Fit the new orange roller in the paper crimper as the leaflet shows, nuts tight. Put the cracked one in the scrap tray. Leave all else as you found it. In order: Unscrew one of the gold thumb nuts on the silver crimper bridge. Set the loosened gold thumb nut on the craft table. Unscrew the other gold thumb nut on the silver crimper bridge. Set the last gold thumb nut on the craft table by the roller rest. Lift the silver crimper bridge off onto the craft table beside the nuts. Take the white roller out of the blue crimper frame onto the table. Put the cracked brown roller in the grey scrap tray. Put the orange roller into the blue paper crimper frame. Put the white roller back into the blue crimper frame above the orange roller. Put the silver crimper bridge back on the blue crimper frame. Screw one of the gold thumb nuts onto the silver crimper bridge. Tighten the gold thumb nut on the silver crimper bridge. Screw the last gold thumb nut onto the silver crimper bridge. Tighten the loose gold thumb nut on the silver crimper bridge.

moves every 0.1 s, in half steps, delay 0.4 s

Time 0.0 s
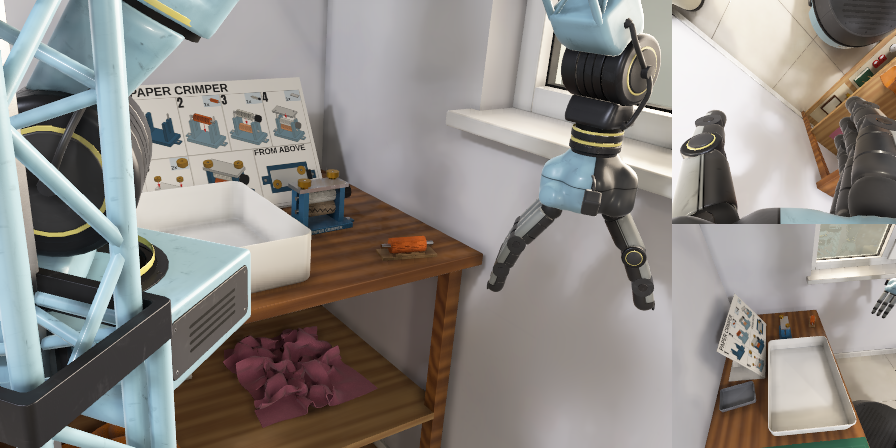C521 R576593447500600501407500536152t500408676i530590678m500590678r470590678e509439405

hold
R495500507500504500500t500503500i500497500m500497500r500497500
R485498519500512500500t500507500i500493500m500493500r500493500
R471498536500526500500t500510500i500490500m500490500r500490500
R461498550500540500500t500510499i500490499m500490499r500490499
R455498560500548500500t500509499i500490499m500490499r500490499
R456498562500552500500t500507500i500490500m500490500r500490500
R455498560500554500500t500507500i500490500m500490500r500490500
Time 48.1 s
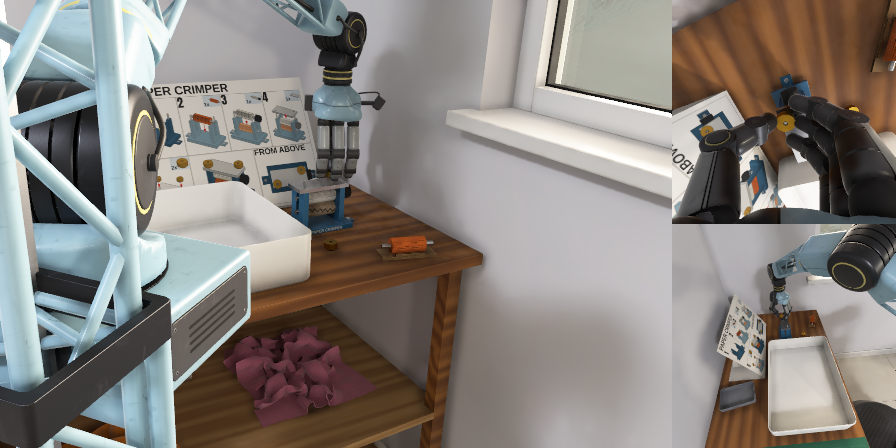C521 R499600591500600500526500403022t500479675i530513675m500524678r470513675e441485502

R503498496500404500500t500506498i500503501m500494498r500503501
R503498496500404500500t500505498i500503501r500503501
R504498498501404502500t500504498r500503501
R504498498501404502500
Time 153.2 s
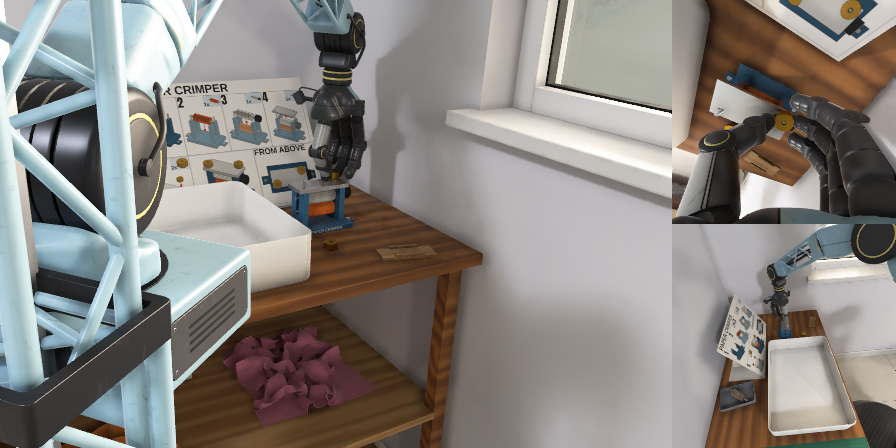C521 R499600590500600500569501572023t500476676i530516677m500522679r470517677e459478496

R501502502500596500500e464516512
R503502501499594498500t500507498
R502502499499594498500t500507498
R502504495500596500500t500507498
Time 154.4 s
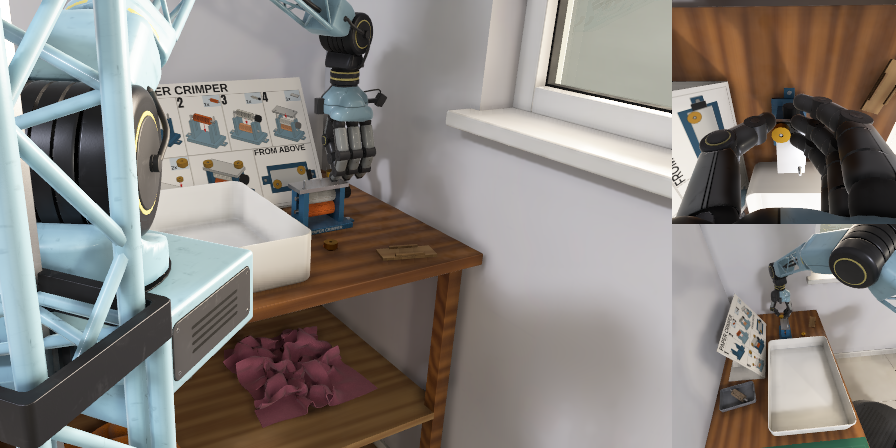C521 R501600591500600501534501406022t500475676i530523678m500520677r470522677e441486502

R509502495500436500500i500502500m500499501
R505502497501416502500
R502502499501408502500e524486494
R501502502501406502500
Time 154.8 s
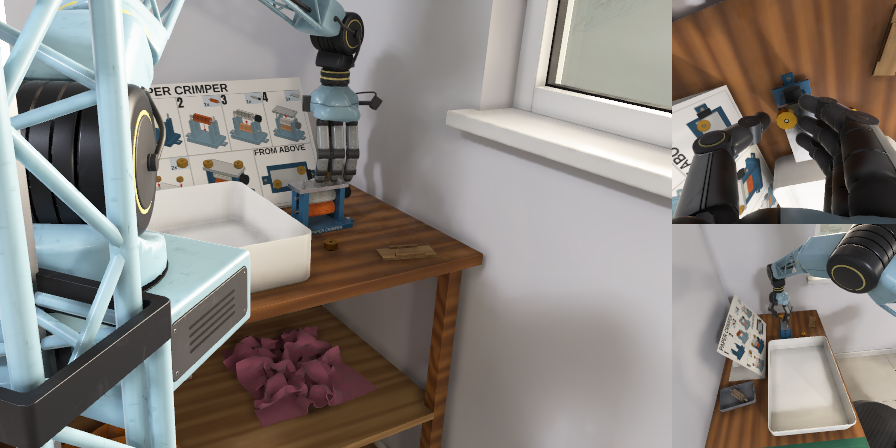C521 R498600591500600500529500404038t500469676i530528678m500530677r470529678e439486502

R498502501500404500500
R500502500501404502500
R498500501501406502500r500500501
R500500500501406502500m500501501
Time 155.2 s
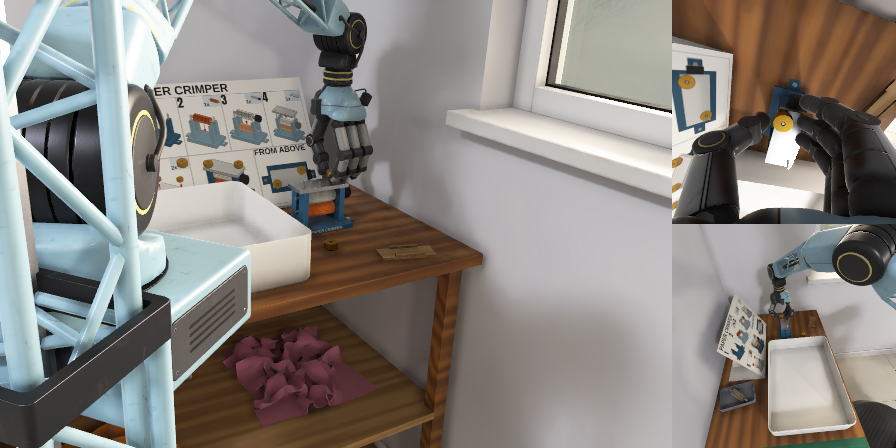C521 R499600591500600500580500440036t500469676i530529678m500528678r470529678e444483501

R500500500501406502500
R502502499501406502500r500501500
R505502493500406500500
R501502497501406502500
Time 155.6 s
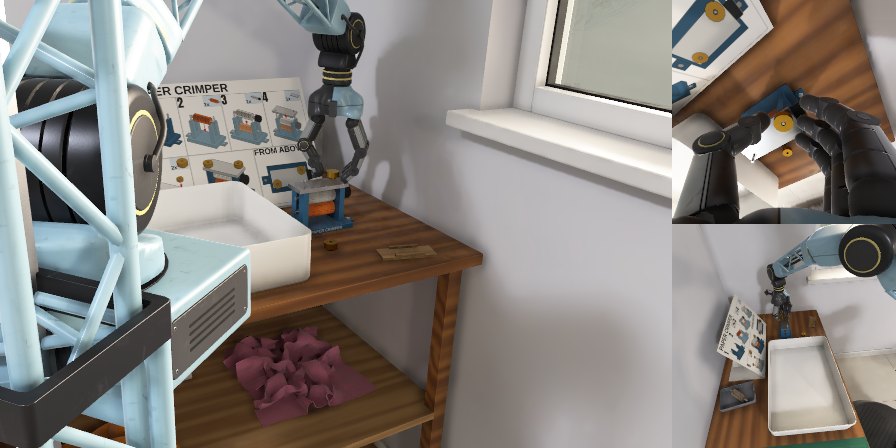C521 R499600591500600500600500506036t500469676i530529678m500528678r470528678e451480499

R500502500500406500500m500500499
R502500499500406500500
R502500499500406500500
R502500499500406500500t500501500
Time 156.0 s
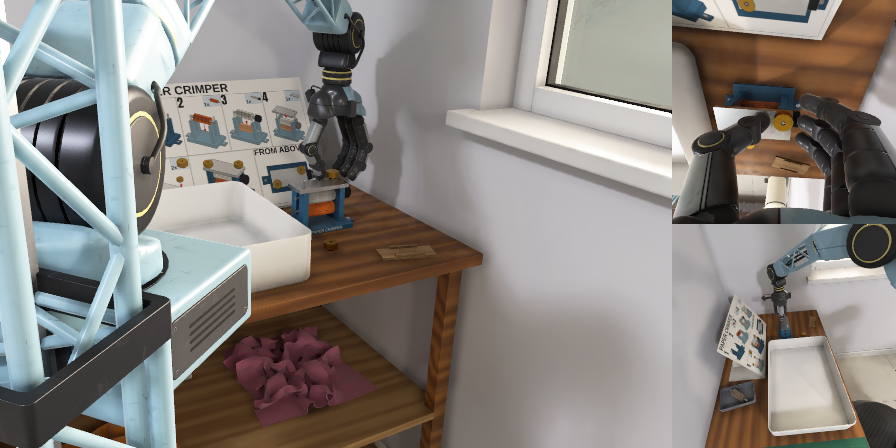C521 R499600591500600500574500568036t500469676i530529678m500529679r470529678e458478496

R500500500501404502500
R500500500501402502500
R502500499500402500500
R500500500500402500500e528502492
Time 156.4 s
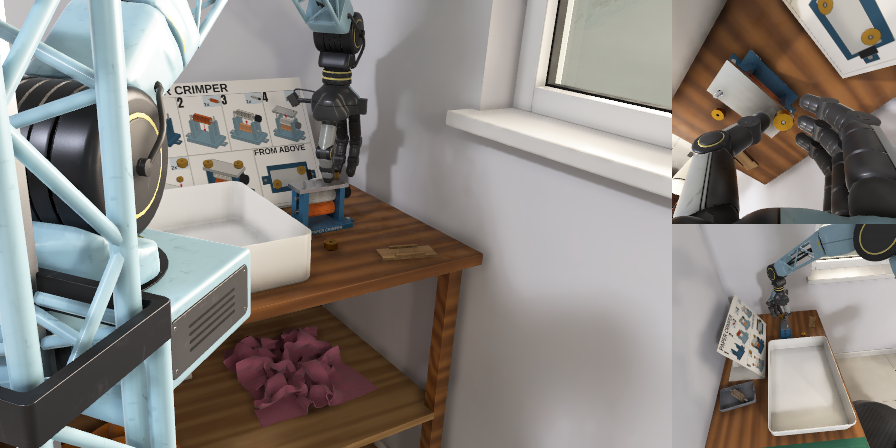C521 R499600591500600500514500599036t500469676i530529678m500529678r470529678e465477494

R498500501500402500500
R500500500500402500500t500499500
R500500500501404502500
R500498500499406503500
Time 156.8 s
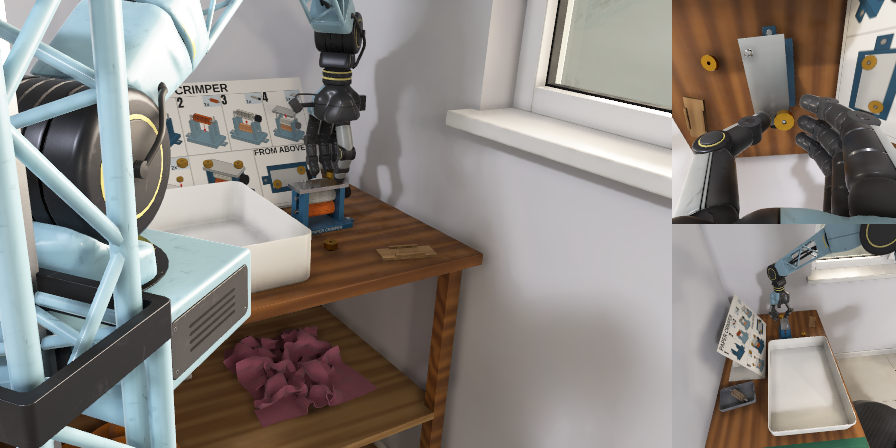C521 R499600591500600500445500583036t500470676i530529678m500529678r470529678e472477492

R502500499500408500500
R500500500500406500500i500499500
R500500500500408500500t500503500i500498500m500498500r500497500
R501500502500416500500t500505500i500495500m500496500r500495500
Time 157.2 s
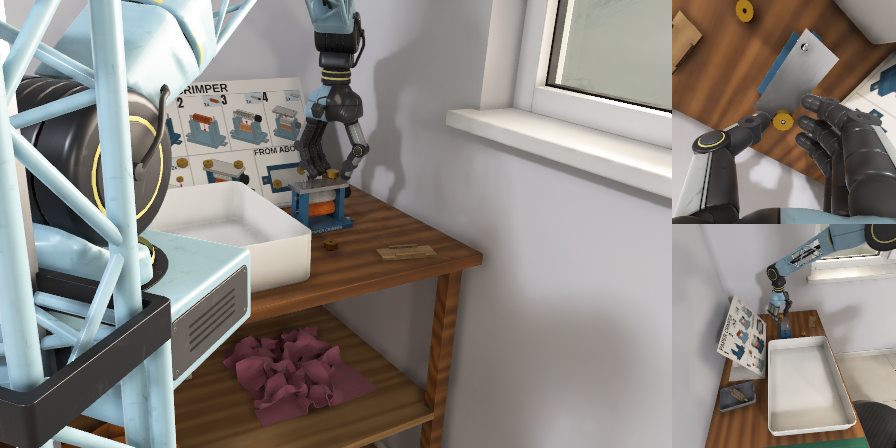C521 R498600590500600500404500528036t500469676i530530678m500529678r470529678e479478490

R500500500500434500500t500505500i500495500r500495500
R499498498500464500500t500505500i500495500m500496500r500495500
Rt500505500i500495500m500496500r500495500
Rm500496500
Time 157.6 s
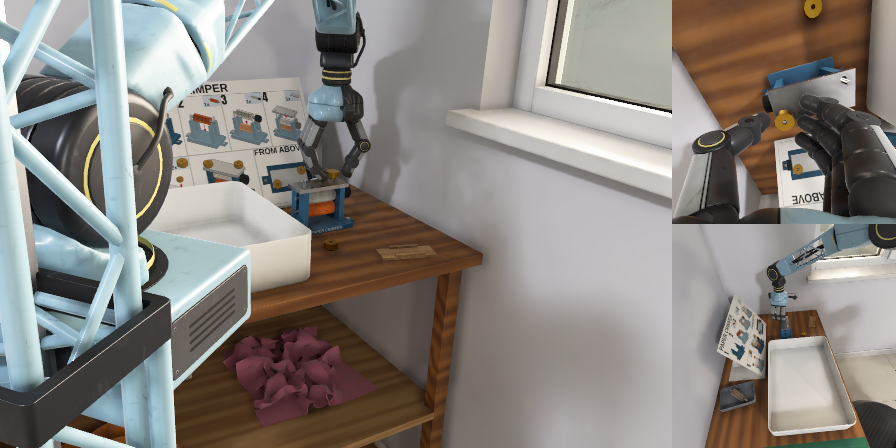C521 R499600591500600500407500463033t500471676i530527678m500527678r470526678e485479488

R500500500500500500500t500502499i500499500m500499500r500499500
Rt500512495i500496498m500495498r500495498
Rt500519492i500492497m500491497r500491497
R500500500500510500500t500517493i500493497r500493497
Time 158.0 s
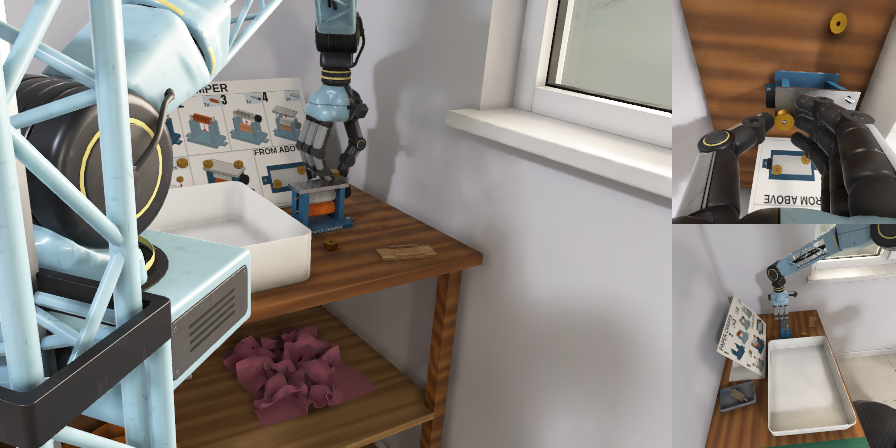C521 R498600590500600500414500448025t500475676i530521678m500524678r470521678e487479487

R499500498500534500500t500515495i500495499m500490497
R497498499500560500500t500513496i500498500m500489497r500499500
R497498499500582500500t500511496i500500501
R497500499500592500500t500509497i500502501m500491498r500501501
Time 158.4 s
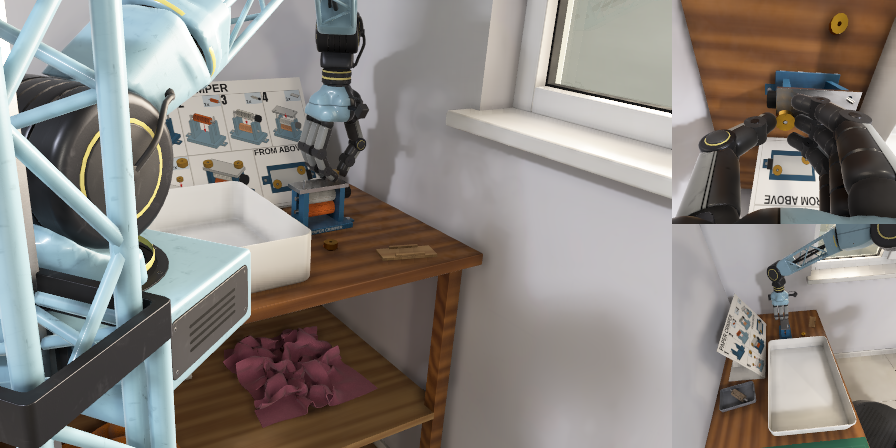C521 R499600591500600500413500450022t500479675i530515675m500524678r470514676e487480487

R496500500500596500500t500507498i500503501m500493499r500502501
R496500500500596500500t500505499i500503501r500503501
R496500500500594500500t500504499i500503501m500494499r500503501
R496500500502594499500t500503499i500503501m500495499r500503501
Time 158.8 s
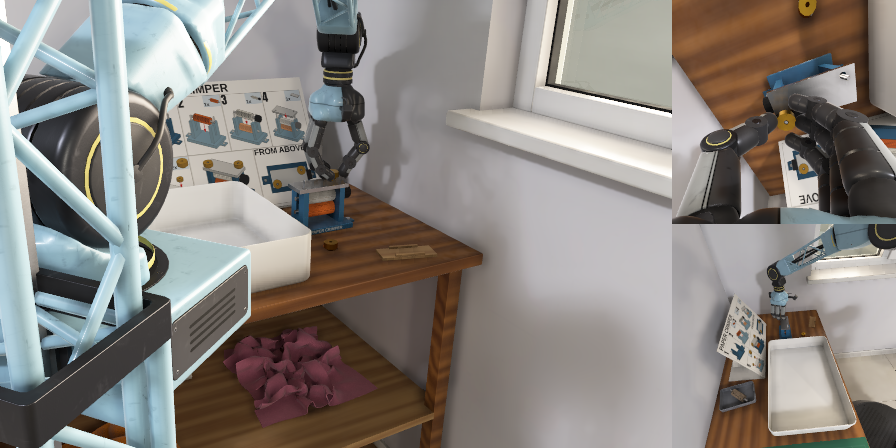C521 R499600590500600500400500501022t500479675i530514676m500525678r470513676e482478489

R496502502499596498500t500502499i500503501m500496499r500503501
R496500502499596498500t500502499m500497499
R498502501500596500500
R497500499500594500500t500505498m500497499
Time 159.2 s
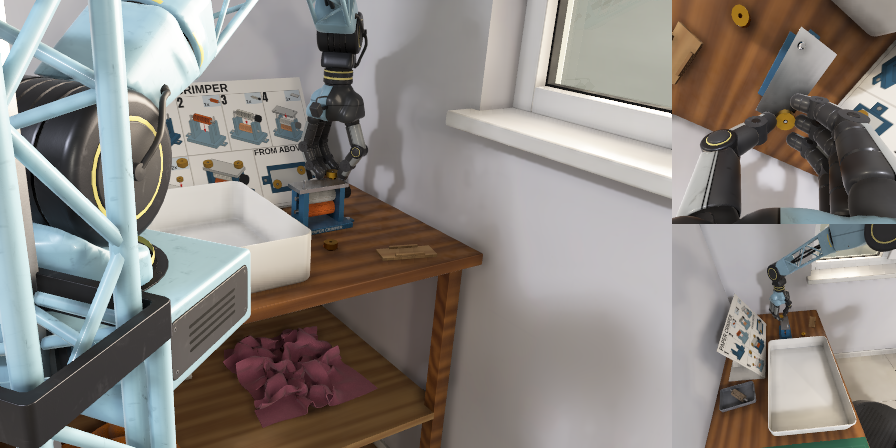C521 R499600590500600500423500564023t500477676i530517677m500524678r470516677e475477491

R498502501500594500500t500508498i500499500m500496499r500499500
R496502502499594498500t500508497i500498499m500495498r500498499
R496500502501596497500t500509497e457504513
R499500503502596499500t500508497
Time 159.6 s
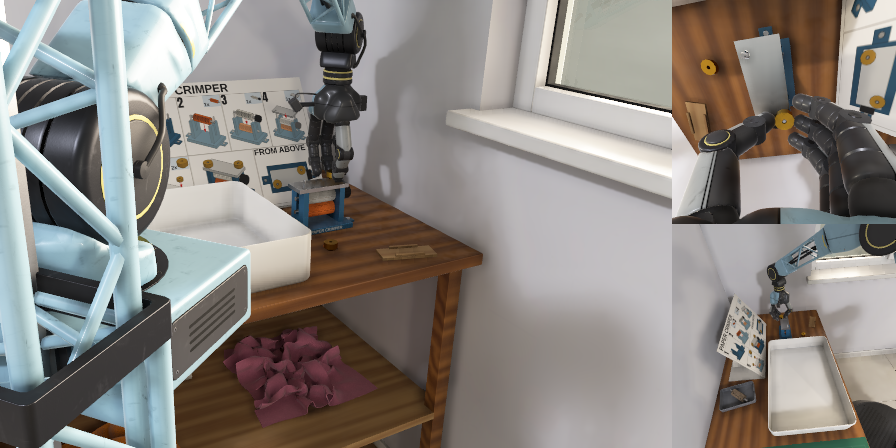C521 R499600590500600500482500598024t500476676i530519678m500523678r470518677e468477493

R499500503502594499500
R500502504500594500500t500509497i500499500m500494498r500499500
R500502504500594500500t500510497
R500502504501594497500
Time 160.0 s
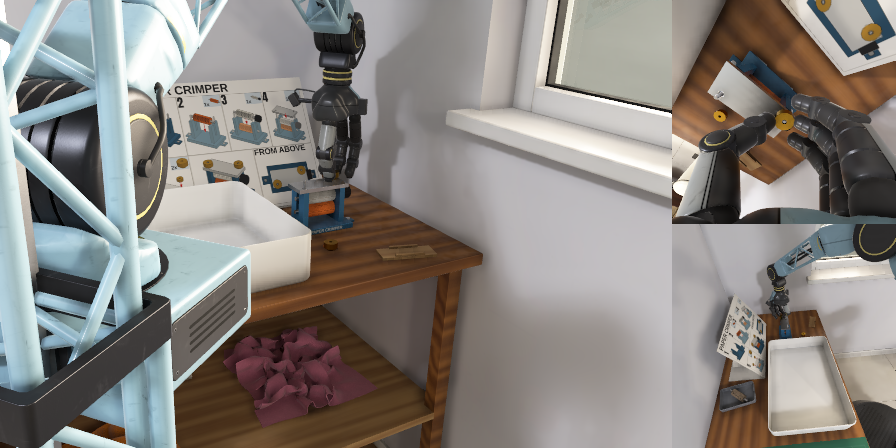C521 R499600590500600500549500587023t500477676i530518677m500523678r470516677e461477495

R502502504501596497500
R503502505499596498500t500509497
R505502504499594498500t500508497
R505502504501594497500t500507498r500501500e464516512
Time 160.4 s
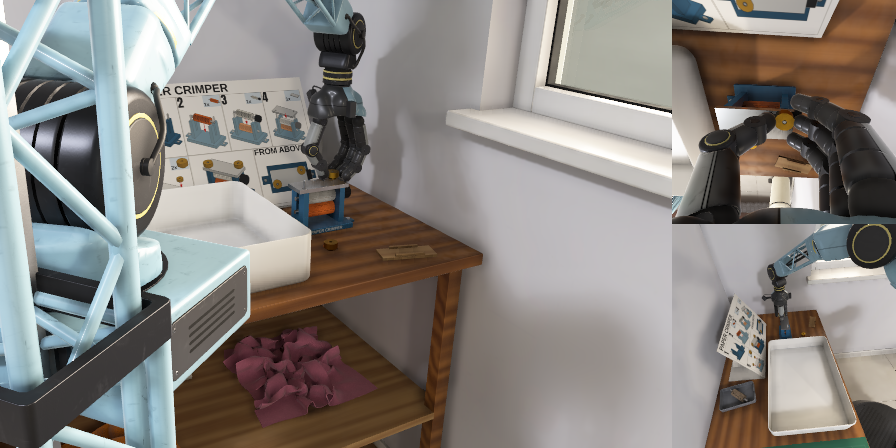C521 R499600590499600500593501536023t500477676i530517677m500523678r470515677e454479497

R504502503501592497500t500506498i500501500m500495498
R505502502501584497500
R504502500500568500500m500494498
R504502498500538500500t500508498m500493499
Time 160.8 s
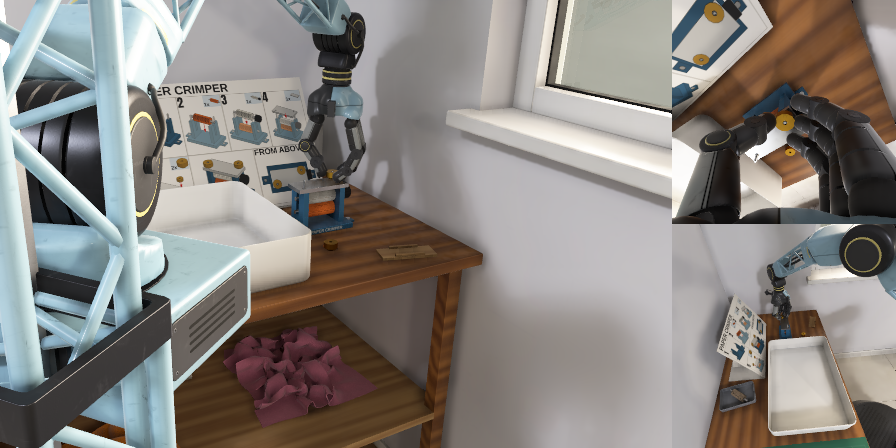C521 R498600591500600500595500469023t500478676i530517677m500523678r470515677e448481499

Rt500509497i500499500r500499500
hold
Rm500493498
Rt500506498m500495499
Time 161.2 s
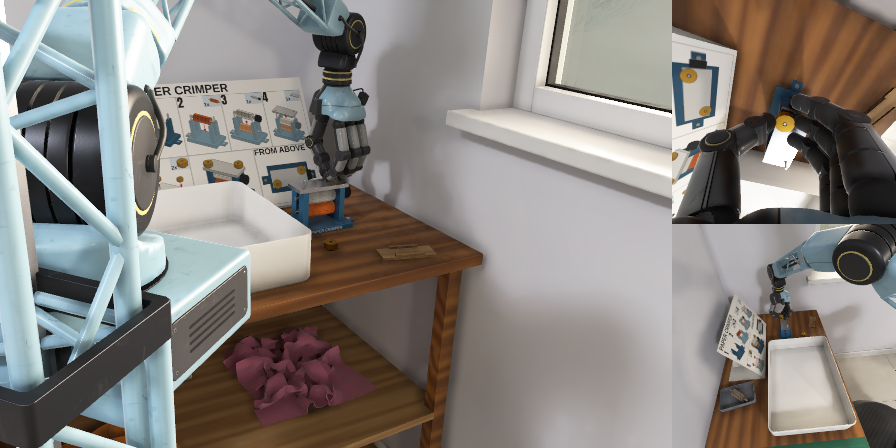C521 R499600591500600500570500429023t500477676i530518677m500524677r470516677e443483501

R504500498t500501500m500499500
Rt500499500i500501500m500501500r500501500
Ri500502500r500502500
R502500499t500500499m500501500
Rt500500499i500502500m500502500r500502500
Rt500497499i500504500m500504500r500504500
Rt500492500i500509501m500508500r500510501
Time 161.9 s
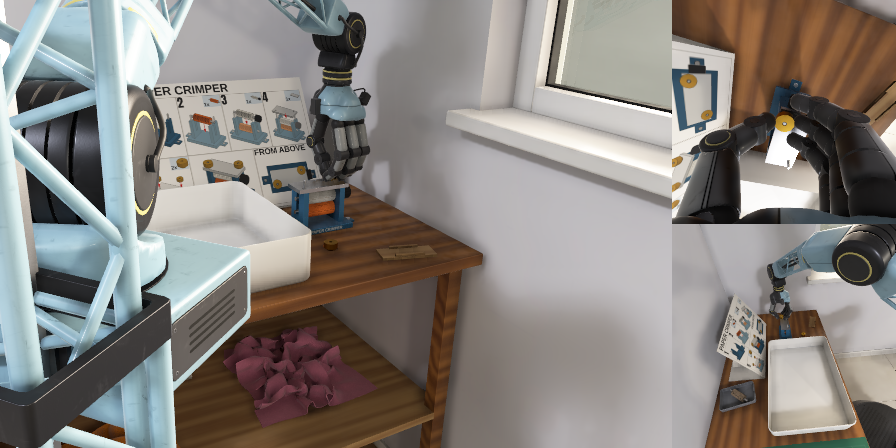C521 R499600591500600500570500428025t500476676i530517677m500524678r470516677e443483501

Rt500491500i500510501m500508500r500511501
Rt500494500i500508501r500509501
Rt500498500
hold
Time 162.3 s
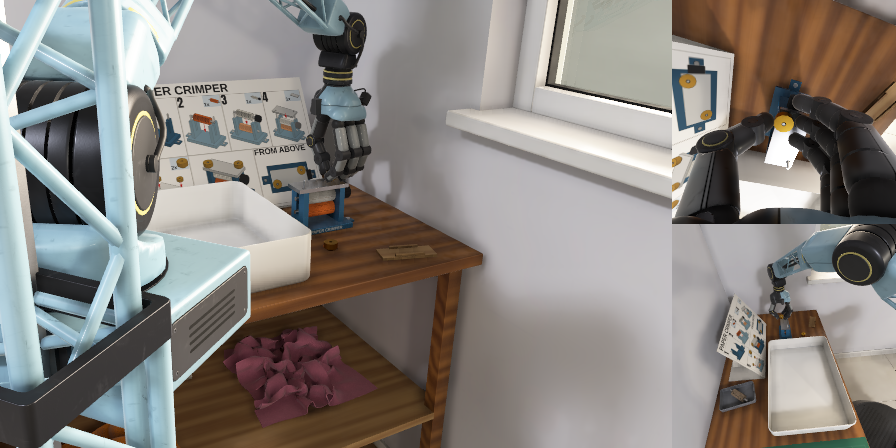C521 R499600591500600500570500428033t500472675i530522677m500528678r470521677e443483501

R500498500
R500488500i500501500
R499472498t500499500i500502500r500502500
R500460491500496500500
R500456479500490500500m500499500
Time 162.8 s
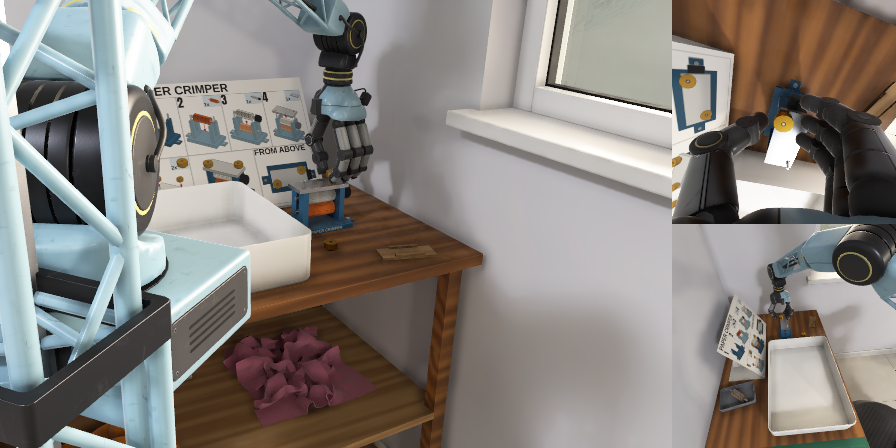C521 R499600591500600500570500428043t500467676i530530678m500534678r470529678e443483501

R499464451500474500500m500498500
R498476420500454500500
R499494399500434500500
R500510394498422501500
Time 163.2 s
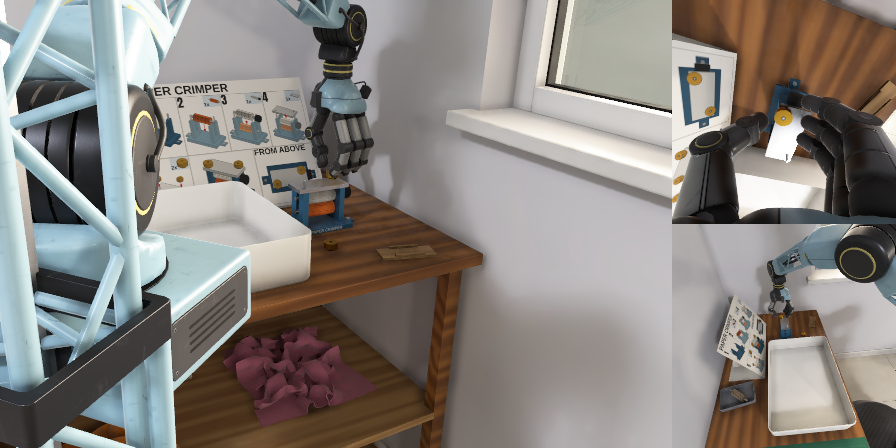C521 R499594590500600500571500430044t500466676i530531678m500534678r470531678e443478498

R499534399498418501500
R499550408498418501500
R499566426498418501500
R499574446498418501500
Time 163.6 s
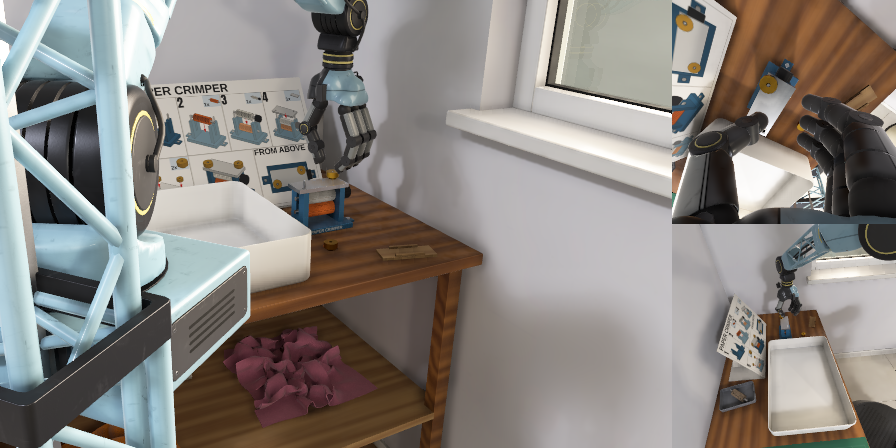C521 R499591573500600501592500461043t500466676i530531678m500532678r470531678e444462487

R499570469498418501500
R500558482500418500500
R501540493501422502500e539512505
R501526497501426502500e535508502
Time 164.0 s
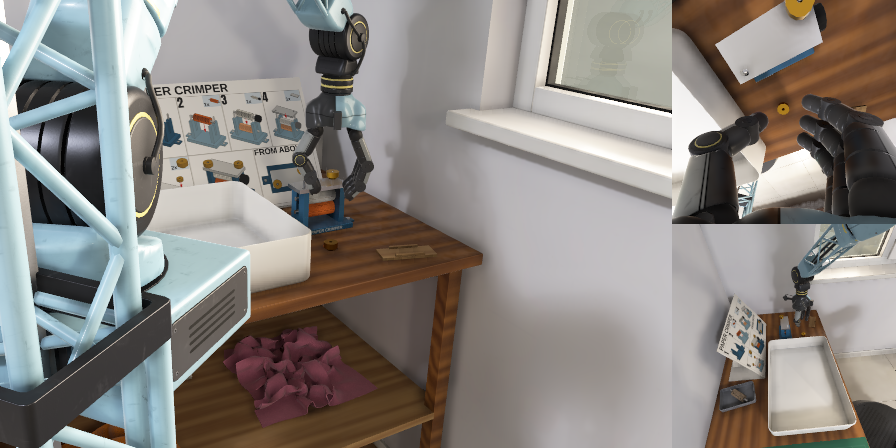C521 R498602555500600500598500520042t500466676i530531678m500532678r470531678e453457481

R500518500500444500500e529506498
R501514497500464500500e521506498
R499508498500482500500
hold
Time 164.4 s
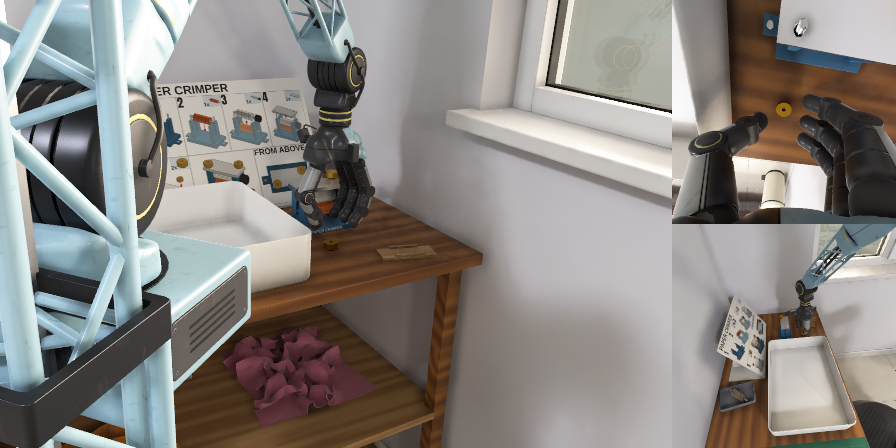C521 R498613551500600500570500571042t500466676i530531678m500532678r470531678e461460482

hold
hold
hold
R502510499t500502500i500498500m500498500r500498500
